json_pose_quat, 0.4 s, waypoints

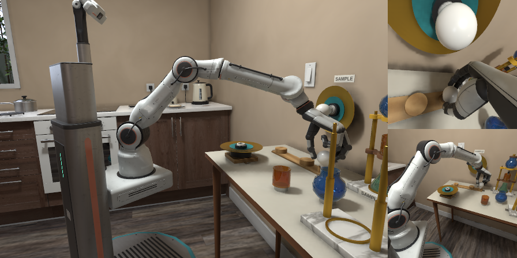R 544 -613 75, 0 0 -100, 41 -91 0, 51, tips 21 30 176, 34 101 178, 9 103 178, -14 57 94, -30 55 84. Base. Camera -427 -929 366, 66 73 -19, 74 -68 -3
{"arm": {"position": [0.544, -0.613, 0.075], "rotation": [0.000, -0.978, -0.210, 0.001], "gripper": 0.051, "thumb": [0.021, 0.030, 0.176], "index": [0.034, 0.101, 0.178], "middle": [0.009, 0.103, 0.178], "ring": [-0.014, 0.057, 0.094], "little": [-0.030, 0.055, 0.084]}, "base": [0.000, 0.000, 0.000]}

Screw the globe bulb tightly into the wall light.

{"arm": {"position": [0.544, -0.613, 0.074], "gripper": 0.035, "thumb": [0.022, 0.040, 0.175], "index": [0.033, 0.097, 0.178], "middle": [0.009, 0.099, 0.177], "ring": [-0.014, 0.057, 0.090], "little": [-0.029, 0.056, 0.081]}}
